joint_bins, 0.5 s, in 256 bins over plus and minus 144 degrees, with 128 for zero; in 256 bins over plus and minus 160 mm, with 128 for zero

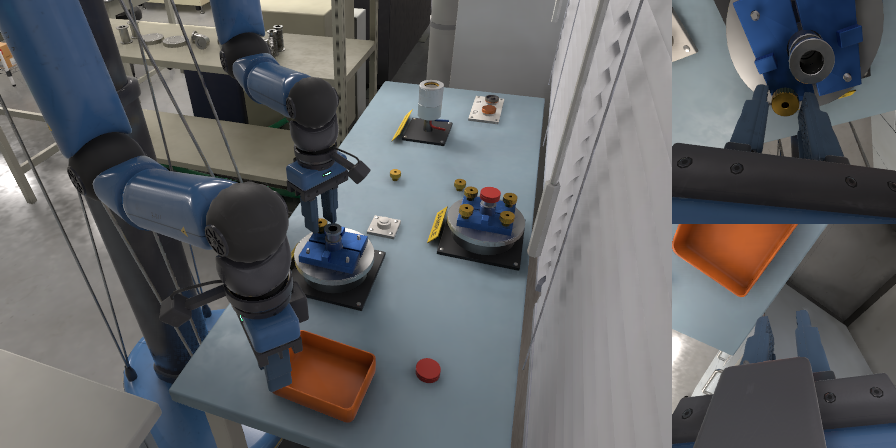R joints 22 5 104 0 -108 -69, 433 -359 132, 0 -1 -100, 73 -68 0, 24. L joints -41 1 101 0 -102 -166, 351 -24 92, 0 0 -100, -46 -89 0, 31. Torso joints 805. Base. Camera 654 -668 643, -31 72 -62, 93 36 -4

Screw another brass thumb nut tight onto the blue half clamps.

128 128 128 128 128 128 66 136 129 135 128 121 150 114 128 128 128 128
